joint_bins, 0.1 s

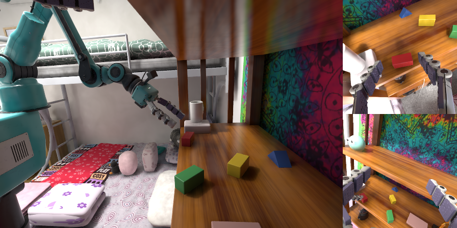R joints 19 5 140 84 45 92, 585 -182 1508, 90 43 -7, 43 -90 4, 116. L joints -6 42 159 13 39 -16, 681 75 1223, 76 -22 -61, -28 -96 0, 80. Torso joints 478. Camera 723 -455 1376, -10 96 -25, 99 9 -6

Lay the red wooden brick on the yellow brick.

128 128 128 128 128 128 255 127 136 129 127 128 129 176 128
